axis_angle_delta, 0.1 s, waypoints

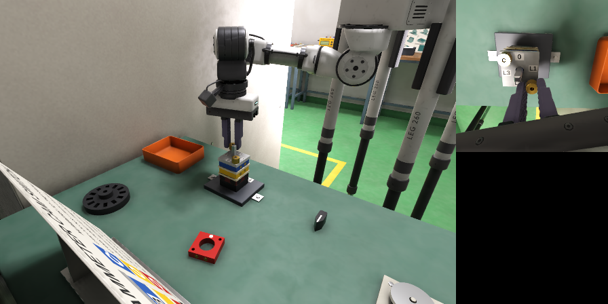R 671 20 115, -1 0 -100, 61 -79 0, 17. Base. Camera 945 509 390, -41 -78 -47, -88 48 -1

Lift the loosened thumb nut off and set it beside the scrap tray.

position: 0.0 0.0 1.1; rotation: 0.02 0.07 -1.00 0.5; gripper: 0.0
base: -0.1 0.0 0.0
